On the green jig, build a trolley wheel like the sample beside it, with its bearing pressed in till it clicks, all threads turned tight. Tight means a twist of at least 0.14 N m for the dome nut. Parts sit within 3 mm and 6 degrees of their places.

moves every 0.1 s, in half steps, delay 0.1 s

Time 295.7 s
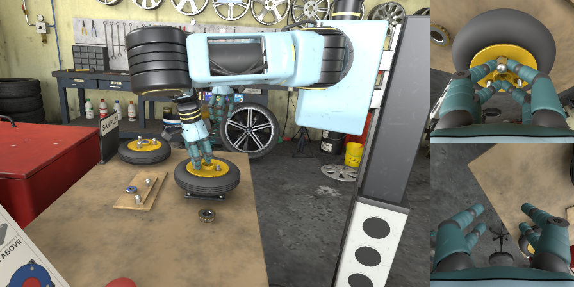C520 R510564513500600500450500413058t518463631i519537631m481537631r481463631e577494548 L494582439525597508470500595010t520513630i519486631m481495628r481504628e479508360

L503498492500540500500
L504498494500526500500
hold
hold
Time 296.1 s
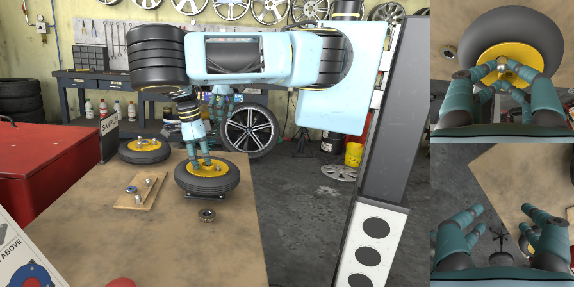C520 R510564513500600500450500413058t518463631i519537631m481537631r481463631e577494548 L494582438526596501498500600011t520513630i519486631m481495628r481504628e478507364

L503498497501502502500
hold
hold
hold
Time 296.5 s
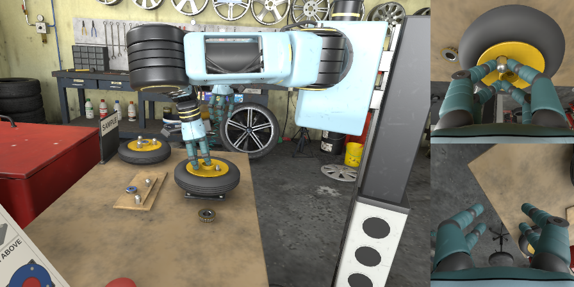C520 R510564513500600500450500413058t518463631i519537631m481537631r481463631e577494548 L494582438526597500500500600011t520513630i519486631m481495628r481504628e478507364

Lt499484492i501526486m500520487r500480487
Lt500501500i500501500m500499500r500499500
Lt500502500i500498500m500498500r500502500
Lt500503500i500496500m500496500r500504500
Lt499506500i500493500m500491501r500511501
Lt499507501i500493500m500490502r500512502
